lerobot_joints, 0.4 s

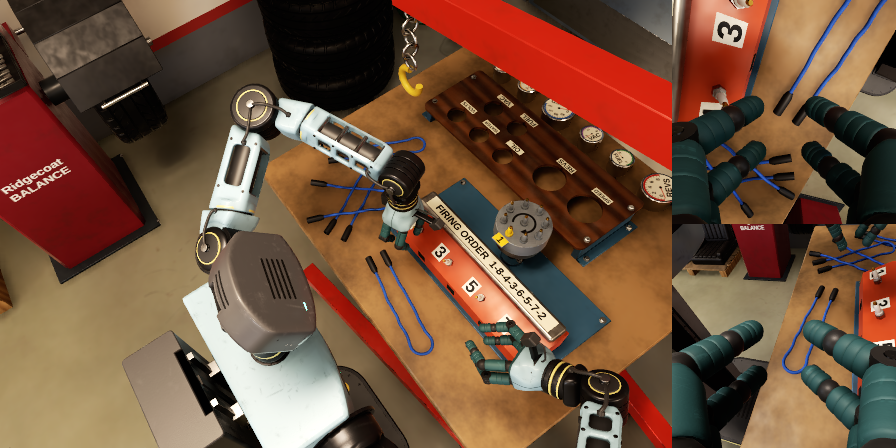R joints -29 124 14 112 3 69 167, 366 -160 243, -28 85 -44, 96 25 -12, 26, tips 19 -21 130, 19 21 130, -19 21 130, -19 -21 130. L joints 122 42 -113 115 -68 80 -94, 410 130 190, -1 -2 -100, -94 -33 1, 26, tips 19 21 130, 19 -21 130, -19 -21 130, -19 21 130. Torso joints 657. Base. Camera 81 -326 1215, 19 48 -86, 83 -55 -12
{"right_j1.pos": -29.4, "right_j2.pos": 123.8, "right_j3.pos": 14.5, "right_j4.pos": 111.8, "right_j5.pos": 2.9, "right_j6.pos": 69.0, "right_j7.pos": 167.0, "right_grip.pos": 23, "right_thumb_x.pos": 18.6, "right_thumb_y.pos": -21.2, "right_thumb_z.pos": 130.1, "right_index_x.pos": 18.6, "right_index_y.pos": 20.6, "right_index_z.pos": 130.0, "right_middle_x.pos": -18.6, "right_middle_y.pos": 20.6, "right_middle_z.pos": 130.0, "right_ring_x.pos": -18.6, "right_ring_y.pos": -20.6, "right_ring_z.pos": 130.0, "left_j1.pos": 121.7, "left_j2.pos": 42.1, "left_j3.pos": -112.6, "left_j4.pos": 115.0, "left_j5.pos": -68.5, "left_j6.pos": 79.5, "left_j7.pos": -94.3, "left_grip.pos": 23, "left_thumb_x.pos": 18.6, "left_thumb_y.pos": 21.3, "left_thumb_z.pos": 130.3, "left_index_x.pos": 18.6, "left_index_y.pos": -21.1, "left_index_z.pos": 130.2, "left_middle_x.pos": -18.6, "left_middle_y.pos": -21.1, "left_middle_z.pos": 130.2, "left_ring_x.pos": -18.6, "left_ring_y.pos": 21.2, "left_ring_z.pos": 130.2, "t1.pos": 657.0, "forward.pos": 0.0, "left.pos": 0.0, "turn_left.pos": 0.0}

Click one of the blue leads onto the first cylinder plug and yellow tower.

{"right_j1.pos": -30.2, "right_j2.pos": 106.3, "right_j3.pos": -2.8, "right_j4.pos": 119.9, "right_j5.pos": 15.7, "right_j6.pos": 56.9, "right_j7.pos": 152.1, "right_grip.pos": 27, "right_thumb_x.pos": 18.6, "right_thumb_y.pos": -22.5, "right_thumb_z.pos": 130.3, "right_index_x.pos": 18.6, "right_index_y.pos": 22.9, "right_index_z.pos": 130.5, "right_middle_x.pos": -18.6, "right_middle_y.pos": 22.9, "right_middle_z.pos": 130.5, "right_ring_x.pos": -18.6, "right_ring_y.pos": -22.8, "right_ring_z.pos": 130.5, "left_j1.pos": 115.3, "left_j2.pos": 45.5, "left_j3.pos": -116.9, "left_j4.pos": 120.7, "left_j5.pos": -78.0, "left_j6.pos": 73.7, "left_j7.pos": -111.6, "left_grip.pos": 27, "left_thumb_x.pos": 18.6, "left_thumb_y.pos": 22.5, "left_thumb_z.pos": 130.5, "left_index_x.pos": 18.6, "left_index_y.pos": -22.8, "left_index_z.pos": 131.7, "left_middle_x.pos": -18.6, "left_middle_y.pos": -22.8, "left_middle_z.pos": 131.7, "left_ring_x.pos": -18.6, "left_ring_y.pos": 22.8, "left_ring_z.pos": 131.6, "t1.pos": 656.8, "forward.pos": 0.0, "left.pos": 0.1, "turn_left.pos": 0.0}
